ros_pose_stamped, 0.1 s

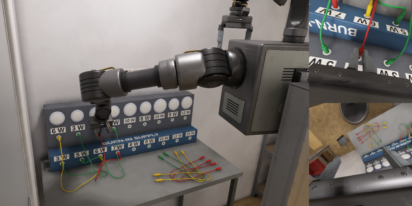R 313 49 634, 0 0 -100, 0 100 0, 110. L 549 600 158, 49 12 -87, -23 97 0, 11. Base. Camera -603 600 712, 92 -23 -32, -23 -97 5
right_pose: {position: {x: 0.3129, y: 0.0485, z: 0.6343}, orientation: {x: 0.000, y: -1.000, z: 0.000, w: 0.000}}
right_gripper: {position: 0.1100}
left_pose: {position: {x: 0.5492, y: 0.5999, z: 0.1578}, orientation: {x: -0.113, y: 0.959, z: 0.030, w: 0.257}}
left_gripper: {position: 0.0113}
base: {forward: 0.0000, left: 0.0000, turn_left: 0.000}

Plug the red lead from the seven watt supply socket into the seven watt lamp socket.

left_pose: {position: {x: 0.5543, y: 0.6005, z: 0.1575}, orientation: {x: -0.113, y: 0.959, z: 0.030, w: 0.257}}
left_gripper: {position: 0.0000}
